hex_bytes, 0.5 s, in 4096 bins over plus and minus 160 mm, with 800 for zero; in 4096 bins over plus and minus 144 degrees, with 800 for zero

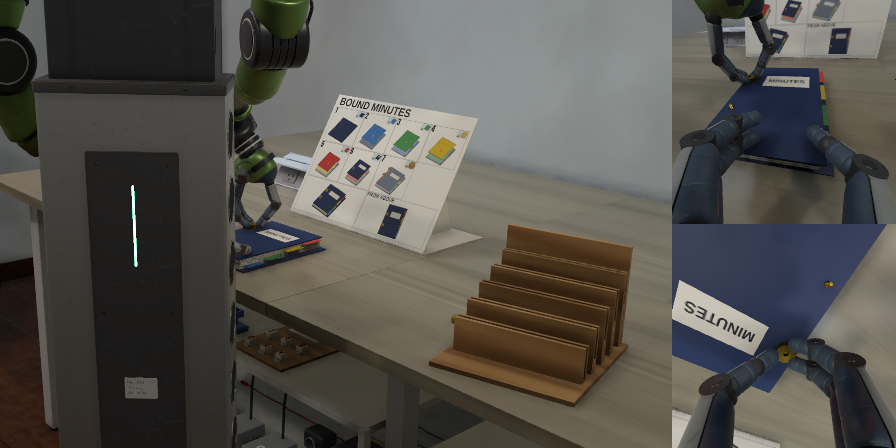R -161 523 1817, -4 100 1, -99 -4 16, 9, tips 0 -14 144, 12 14 145, -12 11 145. L -189 523 1658, 50 40 77, 79 15 -59, 50, tips 0 34 145, 12 -33 147, -12 -33 147. Base. Camera 565, 1 28 96, 100 -2 0

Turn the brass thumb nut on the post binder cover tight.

8188057F67FE7E8B8DFFF80080080080080080080080080080080080080080080090B800800800800800800800800800800800800
